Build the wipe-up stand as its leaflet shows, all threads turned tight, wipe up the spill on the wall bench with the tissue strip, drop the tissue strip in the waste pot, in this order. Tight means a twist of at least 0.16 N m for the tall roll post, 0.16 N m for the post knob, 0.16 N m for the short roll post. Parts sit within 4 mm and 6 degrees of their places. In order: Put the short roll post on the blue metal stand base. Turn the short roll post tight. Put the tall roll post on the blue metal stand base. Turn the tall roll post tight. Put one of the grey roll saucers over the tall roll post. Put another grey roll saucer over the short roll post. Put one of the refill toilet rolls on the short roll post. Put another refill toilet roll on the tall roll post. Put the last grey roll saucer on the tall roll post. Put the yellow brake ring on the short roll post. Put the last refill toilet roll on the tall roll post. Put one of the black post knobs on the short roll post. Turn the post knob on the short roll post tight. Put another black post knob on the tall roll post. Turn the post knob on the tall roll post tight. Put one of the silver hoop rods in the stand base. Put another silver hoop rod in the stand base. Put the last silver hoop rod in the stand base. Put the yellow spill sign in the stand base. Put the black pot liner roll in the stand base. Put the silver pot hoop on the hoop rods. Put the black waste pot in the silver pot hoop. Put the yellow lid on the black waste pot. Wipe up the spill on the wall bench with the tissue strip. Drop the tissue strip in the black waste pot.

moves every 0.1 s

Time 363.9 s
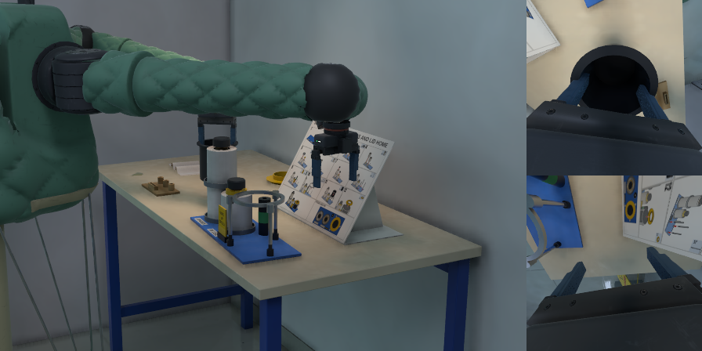C514 R549632757500600500582500558109e531554633 L468630861500600500401500517085e353554911

L522459475e534486492
L529467468e543488489
L532478463e549492486
L534483462e550495484
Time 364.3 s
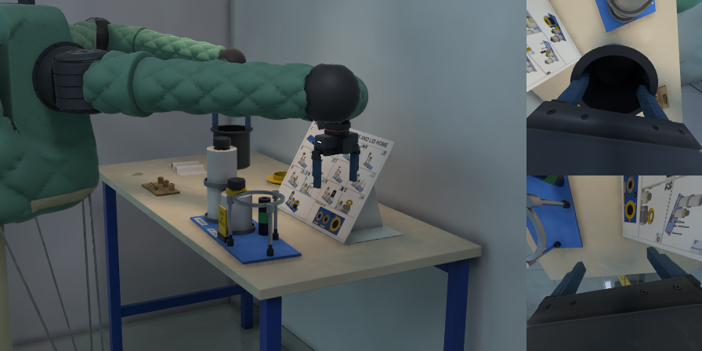C514 R549632757500600500582500558109e531554633 L481618848500600500401500517085e367548907

L534486460e552497481
L534488458e552498479
L532489456e551498477
L531489455e549499476
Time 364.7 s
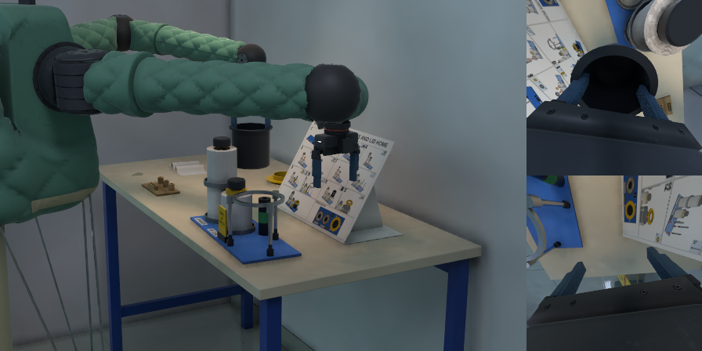C514 R549632757500600500582500558109e531554633 L495614831500600500401500517085e387545900

L526490453e546500475
L522489451e544500474
L517489449e542499473
L513488447e540497472
